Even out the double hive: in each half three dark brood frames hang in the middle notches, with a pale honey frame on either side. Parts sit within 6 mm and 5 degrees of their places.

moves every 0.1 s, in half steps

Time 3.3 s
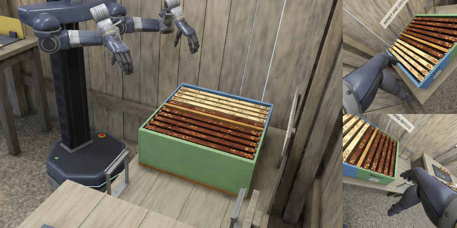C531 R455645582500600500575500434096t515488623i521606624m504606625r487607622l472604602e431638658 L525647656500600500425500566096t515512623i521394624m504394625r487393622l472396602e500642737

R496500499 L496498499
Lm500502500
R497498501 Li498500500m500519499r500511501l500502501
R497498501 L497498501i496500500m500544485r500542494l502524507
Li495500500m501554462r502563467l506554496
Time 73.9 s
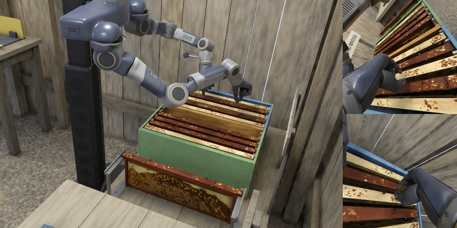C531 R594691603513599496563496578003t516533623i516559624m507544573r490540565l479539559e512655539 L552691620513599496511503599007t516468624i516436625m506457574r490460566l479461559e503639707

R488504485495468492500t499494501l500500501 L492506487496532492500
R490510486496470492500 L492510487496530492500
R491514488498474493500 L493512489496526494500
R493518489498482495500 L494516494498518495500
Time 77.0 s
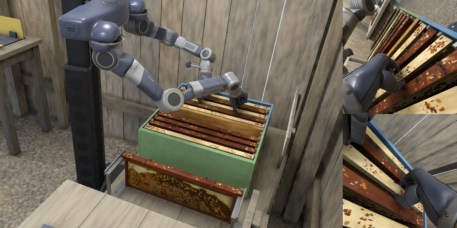C531 R592702599521598497539495592010t513529623i516564625m507544569r490540560l479540555e508660537 L551702617518598487538505592009t514470624i516435625m507456566r490460559l479461553e504648702

hold
R498506499m500500497r500501498l500501498 L499506497m500499498r500499498l500499499
R498500499 L497500497
R498496499m500500497r499501498l500501498 L497496497
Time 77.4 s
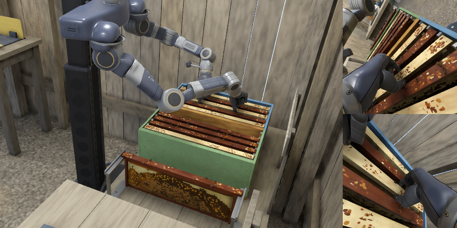C531 R592702599521598496539495592010t514529624i516564625m507544565r491541558l479541552e508660537 L551702617517598487538505592010t514470624i515435625m507455563r490459557l478459552e504648702

R498492499 L497492497r499499499l500499499
R496488499 L497488497
R496484499m500501499r500502499l500501499 L497484497
R496478499 L497478497e505486504
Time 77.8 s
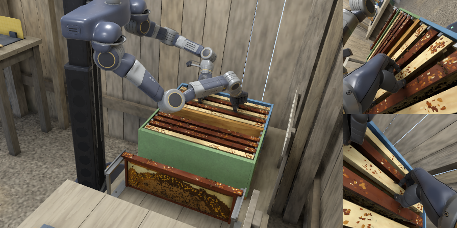C531 R593702599520598496539496592010t514529624i516564625m507544563r490542556l478541551e508660536 L551701617517598488539505592010t515470624i516435625m507455563r490458556l478458551e504648702

R496470501 L496472499
R496462501 L496464499
R496450499 L496458499
R496440499 L496444499
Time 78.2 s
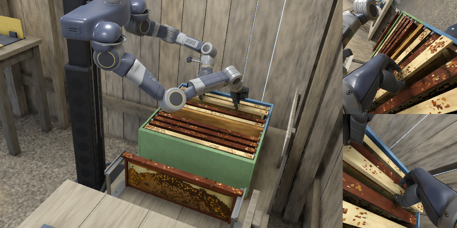C531 R593694599521598497539495592011t514529624i516564625m507545563r490543556l478542551e509658536 L551694617517598487539505592010t515470624i516435625m507455563r490458556l478458551e505644703

R496434499e515474493 L496434499e511470506
R496428499e517470493 L496426499e512464507
R496416499e520466497 L496418499e512460502
R496410499e520462499 L496412499e514458503
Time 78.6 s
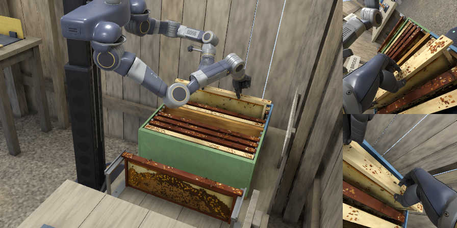C531 R593678599521598497538495592011t514529624i516564625m507545563r490543556l478542551e513652534 L551678617517598487539505592010t515470624i516435625m507455563r490458556l478458551e507637705

R494410498e519460500 L494412498e515458501
R495418496e516462502 L495420496e515462499
R495428496e515464501 L496430494e514466497
R491440490e510472497 L493440489e515470495
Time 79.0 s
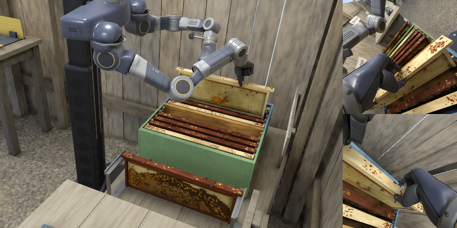C531 R592663599521598496538495592011t514529624i516564625m507545563r490543556l478542551e517644534 L551662616517598487539505592010t515470624i516435625m507455563r490458556l478458551e509629705

R488450481e506480489 L490450481e514474490
R483460470 L483462470e519480488
R479470458 L479472458e523484483
R475478446 L477478447e526486480
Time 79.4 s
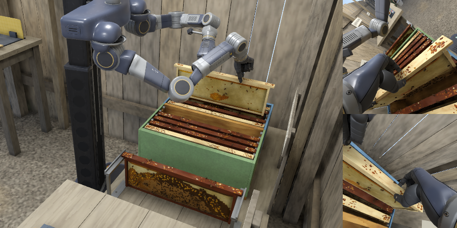C531 R589656592521598496539495592011t514529624i516564625m507545563r490543556l478542551e516643530 L548656609517598488539505592010t515470624i516435625m507455563r490458556l478458551e513624703

R472486437 L474484437e530488475
R468492431 L469490432e536486466
R466492428 L467494426e536484464
R466492430 L466494428e538484459
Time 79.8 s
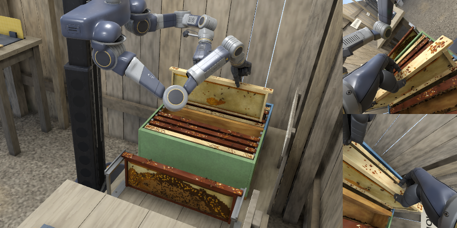C531 R583655577521598497539495592011t514529624i516564625m507545563r490543556l478542551e512647520 L542655594517598488539505592010t515470624i516435625m507455563r490458556l478458551e521620696

R469492433 L469492433e535486457
R472494441 L472492441e531486460
R477490451 L475492451e525484466
R479496463 L479498465
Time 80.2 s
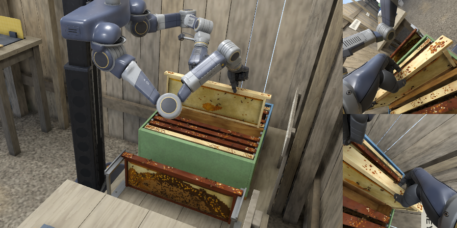C531 R578655565521598497538495592011t514529624i516564625m507545563r490543556l478542551e507651512 L537655583517598488539505592010t515470624i516435625m507455563r490458556l478458551e527617687

R485492476 L485494476
R490494486 L490494486
R494494494
R494494498 L496494499
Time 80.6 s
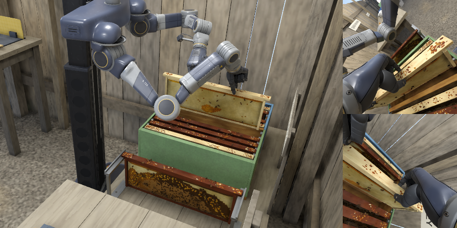C531 R577655561521598497538495592011t514529624i516564625m507545563r490543556l478542551e505652510 L536655579517598488539505592010t515470624i516435625m507455563r490458556l478458551e529616684

Rt505541479
hold
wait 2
R495492502
L495494502
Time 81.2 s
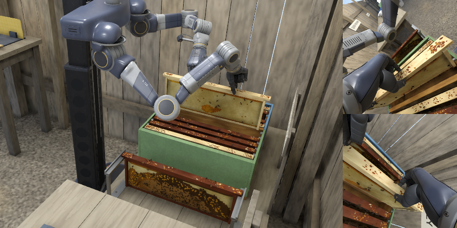C531 R577655561521598497539495592010t513529624i516564625m507545563r490543556l478542551e505652510 L535655579517598487539505592010t515470624i516435625m507455563r490458556l478458551e529616684

R494492504
hold
L495492502
hold
R496494499 L496496501
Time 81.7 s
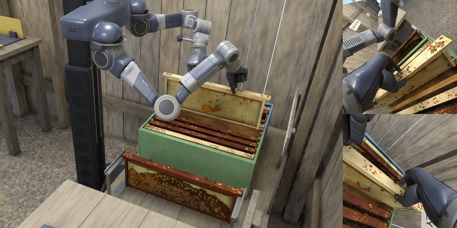C531 R577655562521598497539495592010t513529624i516564625m507545563r490543556l478542551e505652510 L535655579517598487539505592010t515470624i516435625m507455563r490458556l478458551e529616684

R494504498501500498500 L496506501
R494518498501502498500 L497520503498502499500
R496536499 L497536503e497524503
R497548501 L497550501e497526501
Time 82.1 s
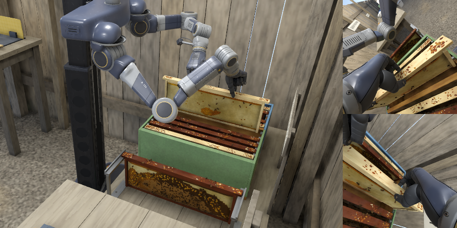C531 R577661561521598497539495592010t513529624i516564625m507545563r490543556l478542551e502656510 L535661579517598487539505592010t515470624i516435625m507455563r490458556l478458551e529619685

R496564501 L496564501e497534497
R496574499 L496574501e496540501
R496580501 L496580501e494544498
R496580501 L495580502e492548497
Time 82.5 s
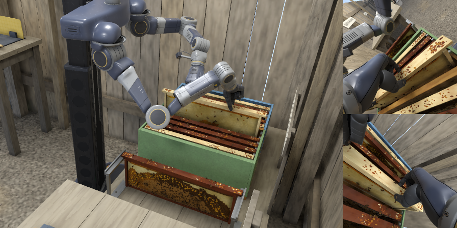C531 R576678561521598497539495592010t513529624i516564625m507545563r490543556l478542551e496665512 L535678579517598487539505592010t515470624i516435625m507455563r490458556l478458551e528628685

R496568501 L495568502e492538497
R496556501 L495556502e493534495
R496540501 L496542501500500500500e495526496
R496532499 L496532501e496522494
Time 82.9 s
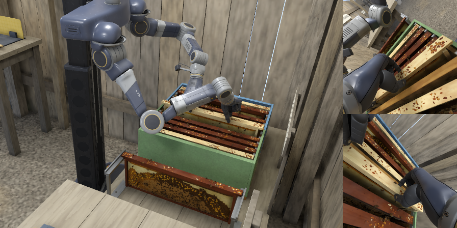C531 R576692562521598497539495592010t513529624i516564625m507545563r490543556l478542551e491671514 L535693579517598487539505592010t515470624i516435625m507455563r490458556l478458551e526636684

R496524501 L496524501e498516495
R496520501 L496520501e497514497
R497516501 L496518501e497512497
R497514501 L496514501e497512497
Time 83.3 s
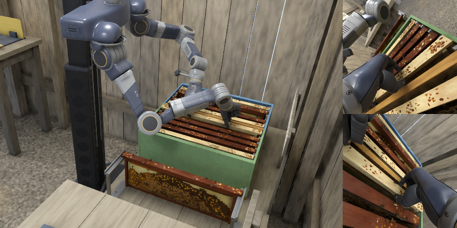C531 R576699561521598497539495592010t513529624i516564625m507545563r490543556l478542551e489672515 L535699579517598487539505592010t515470624i516435625m507455563r490458556l478458551e525639684

R496506501 L496506501e499508497
Le501502498
L497494503
hold
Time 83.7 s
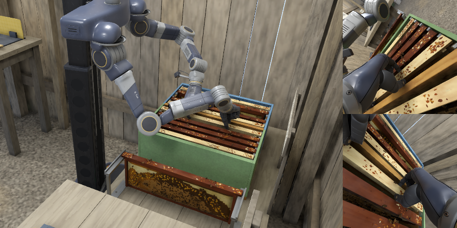C531 R576701561521598497539495592010t513529624i516564625m507545563r490543556l478542551e488673515 L535701579517598487539505592010t515470624i516435625m507455563r490458556l478458551e525640683

hold
hold
R497492501
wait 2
R498496499t503522492i503478492 L497498501t502479493i503522493r500499500
R498494499t501500500i500499500 Lt499500500i500501500r500500499
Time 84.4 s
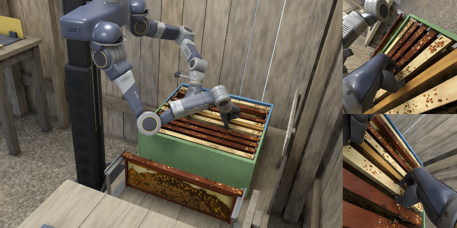C531 R576701561521598497539495592011t513529624i516564625m507545563r490543556l478542551e488673515 L535701579517598487539505592010t515470624i515434625m507455563r490458556l478458551e525640683

Rt500499500i500501500 L497494503t500501500i500499500r500501500
R497490501t500498500i501502500 Lt500503500i500498500r500501500
R497494501t499498500i500503500 L499494504i501498500
R497492501t499500500i500501500 L499490502t501501500i501501500r500499500
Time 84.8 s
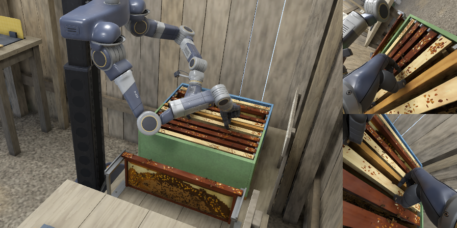C531 R577699561522598497539494592015t514526624i516567625m507545563r490543556l478542551e489673515 L535700579517598487539505592013t514471624i515431625m507455563r490459556l478458551e525640683

R496480499t500496500i499502500m500499504r500498502l500499501 L498476499t501504500i500499500
R494464494t501497500m500498507r500498506l501498505 L496464494i500501500
R487454472i500502500m500498507r500500505l500498504 L487454472t500505500i499499500m500501505r500502503l500501504e523470478
R477452447t501500500i500501500m500500506r500500503l501498504 L475452446t500503500m500500506r500502506l500501503e535464455
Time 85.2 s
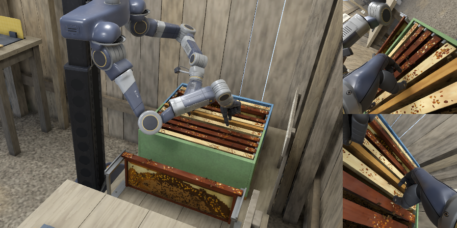C531 R575692559521598497539494592018t514523624i515569626m507543569r490541561l478540555e489671513 L534693577517598487539506592017t515475624i516432625m507456565r490459557l478459552e527636682

R468466425m500500502r500500502l501498503 L466466424i500498500m500500506l501502506
R462482410m500500502r500500502l501499503 L462482410i500499500m500500506l500501503
R460494405m499500502r500500502e461504467 L460492405m500501504r500500502l500500503e532490405
R460498405r500500502 L458498404t500500501m499500503r500500502l500500502e525492401
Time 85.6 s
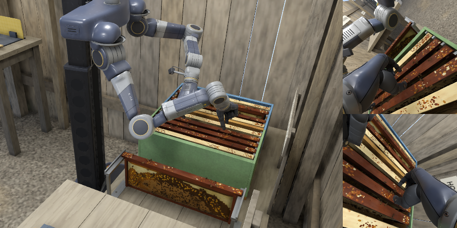C531 R568688540522598497539494592018t514523624i515570626m506543572r490541563l479538558e482672506 L526688558517598487539505592019t515477624i515430625m507456573r490460562l478460557e535632664

R459500407m500501502r500500502l500500501 L459500407r500500502e517494400
R459498407 L459498407m500500501r500500502l501500501
R459498407r500499501l500501501 L459496407r500500502l501500501
R461498407r500499501 L459498407
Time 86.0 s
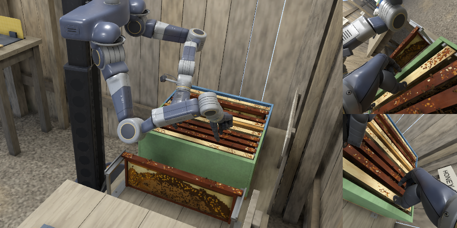C531 R559688519522598497539494592019t514523624i515570626m507544574r490541565l479539559e473673501 L518688536517598487539505592019t515477625i515430625m506457574r490460565l479460559e537631641

R461498407497500501500 L461498407e486498403
R461498407 L461498407e480490403
R461498407 L459498407
R461498407 L459498409498498499500
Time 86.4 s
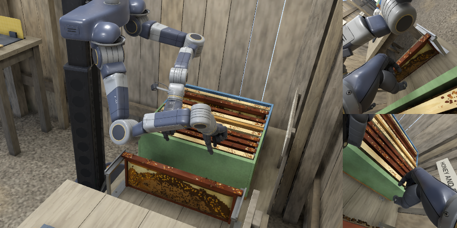C531 R550688498522598497539495592019t514523624i515570626m507544574r490540566l479539559e468671496 L509688515517598487539505592019t515477625i515430625m506457574r490460566l479461559e532630619

R460502409 L460504411
R462510412 L464510412e447504411
R468526425 L467528426
R474540444 L475540444
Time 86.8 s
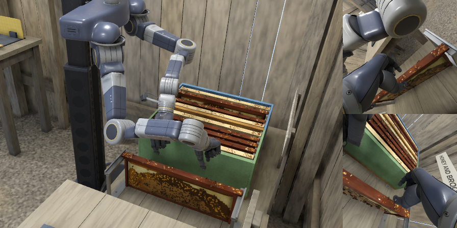C531 R542691478522598497539494592019t514523624i515570626m507544574r490540566l479539559e464668491 L500691496517598488539505592019t515477625i515430625m506457574r490460566l479461559e521632601

R484542469 L486542469
R493534489 L495534490
R498518499 L500520500
hold
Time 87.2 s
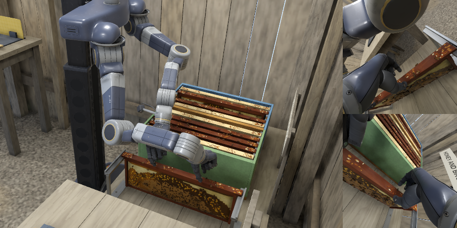C531 R540699474521598497539495592019t514523624i515570626m507544574r490540566l479539559e463669492 L499699491517598487539505592019t515477625i515430625m506457574r490460566l479461559e516636596

R499498504500498500500
hold
hold
hold
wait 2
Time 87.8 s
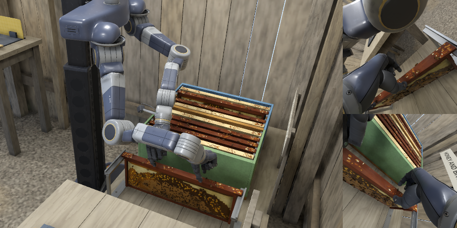C531 R540699474521598497538495592019t514523624i515570626m507544574r490540566l479539559e463669492 L499699491517598487539505592019t515477625i515430625m506457574r490460566l479461559e516636596

L499496504
hold
hold
hold
R501512504e496500499 L501514504
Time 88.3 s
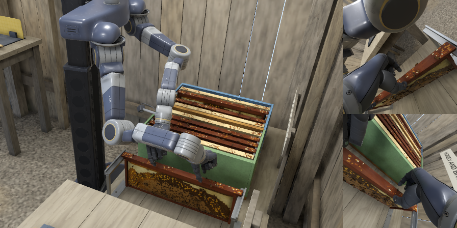C531 R540699474521598497538495592019t514523624i515570626m507544574r490540566l479539559e463669492 L499699491517598487539505592019t515477625i515430625m506457574r490460566l479461559e516636596

R501526504500502500500e495502502 L501526504
R499526502 L499526504
R499518502t501502501i500498500 L499520504t500498500
R499514504t501505500i501493499m500500499 L499514504t500493499i500505499
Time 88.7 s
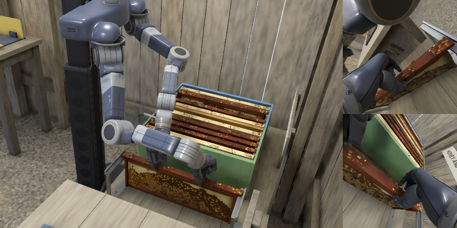C531 R541704474521598497539494592018t515524624i515570626m507544574r490540566l479539559e463670492 L499704492517598487539505592018t515476625i515430625m506457574r490460566l479461559e515639597

R497510503t501502500i500498500m499500500 L499510504t500498500i500502500
R497504501 Lt500494499i500506499m500500499
Rm500500501 Lt500501500i500500501m500500501
Lm500500501
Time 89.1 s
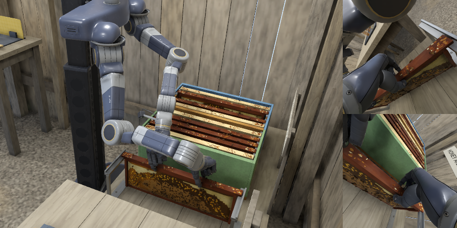C531 R541706474521598497539495592015t515526624i516568626m506544574r490540566l479539559e462670493 L499706492517598487539505592014t515473624i515432626m507457574r490460566l479461559e514640597

Rt500503500i500496500 Lt501494499i501506499
Rt500504500i500495500 Lt502475492i503524491m500500497r500499498l500500498
Rt500504500i500497500 Lt504462483i506537482r500500497
Rt501515496i502484495m500500498r500500499l500500499 Lt505459479i508540478m500500497r500500497l501500497
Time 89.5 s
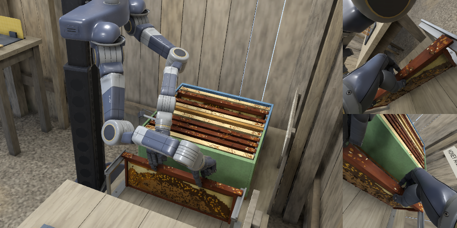C531 R541706474521598497539495592013t516527625i515566626m506543574r490540566l479539559e462670493 L499706492517598487539505592009t515470624i515435625m507457572r490460563l479460557e514640597

Rt503530488i505469486m500500497r500500497l500500497 Lm500500497r500500497
Rt505541479i508459477m500500497 L497498501m500500497r500500497l501500498
Rm500500497r500500497l501501497 Lm500500497r500500497l500500498
Rt505541479i508459477m500500497r500500497 Lm500500497r500500497l500500498
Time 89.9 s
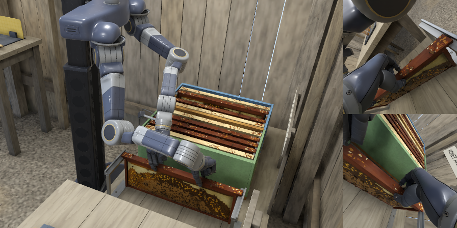C531 R541706474521598497539495592010t515530624i515565625m506544570r490540562l479540556e462670493 L499706492517598487539505592009t515469624i515434625m507457568r490460560l479460555e514640597

Rm500500497r500500497l501501498
Rm500500497r500500497l500500498 Lm500500497r500499498l500499498
hold
R499496504m500500497r500501497l500500498 L497496503
R499484504 L499486504m500499498r499499499l500499499
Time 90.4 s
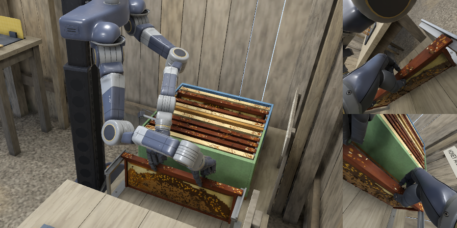C531 R541706474521598497539495592010t515530624i515565625m507544566r490541558l479540553e462670493 L499706492517598487539505592009t515469624i515434625m507456565r490459557l479459552e514640596

R499472504m500500497l500501498 L499472502
R499456502m500501498r499501499 L499454502e510474497
R497444503 L497440503m500499499r500499499l500499499e512466496
R497424503 L497422503e513462498
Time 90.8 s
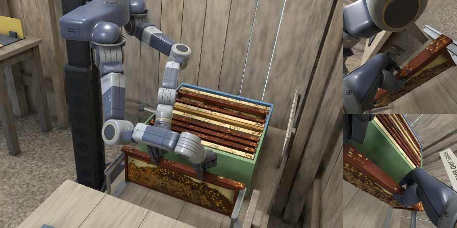C531 R541696474521598497539495592010t515530624i515565625m507545563r490542557l478541551e463669491 L499696492517598487539505592010t516469624i515434625m507455563r490458556l478458551e517635597

R497406503m500501499r500502499 L497408503e513454498
R499392504 L499396504
R499390504e513452464 L497392503
R499398504e500442458 L497396503
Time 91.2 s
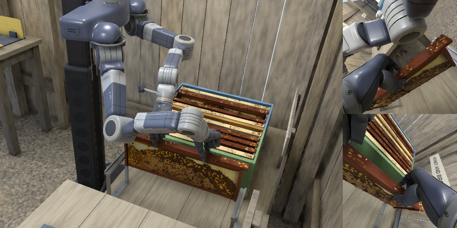C531 R541674474521598497539495592011t515530624i515565625m507546563r490543556l478541551e465661485 L500674492517598487539505592010t516469624i515434625m507455562r490458556l478458551e520625597

R497406503e494438457 L497406503
R498414506e493438461 L498416506
R500422511e493438466 L502422513
R509434529e498450476 L510432531
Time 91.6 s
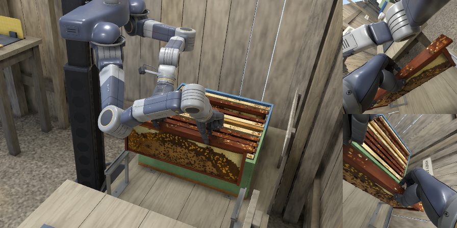C531 R541657475521598497539495592011t515530624i515565625m507546563r490543556l478541551e464647477 L500656493517598487539505592010t516469624i515434625m507455562r490458556l478458551e521615598

R518448551e512470490 L516448550
R525466571e522492504 L525468571
R531480584e528504510 L531482584
R536492594e533510514 L534494593
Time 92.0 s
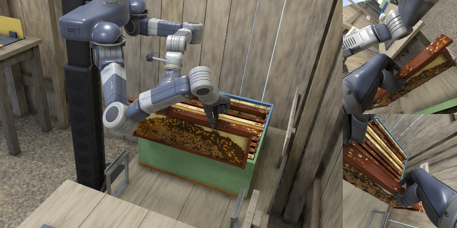C531 R548651491521598496539495592011t515530624i515565625m507546563r490543556l478541551e468644476 L507651509518598487539506592010t516469624i515434625m507455562r490458556l478458551e529612611

R536496600e536510517 L536496600
R537494603e540506519 L537496603
R537494603e544502520 L537498603
R537496605e547500523 L537498603
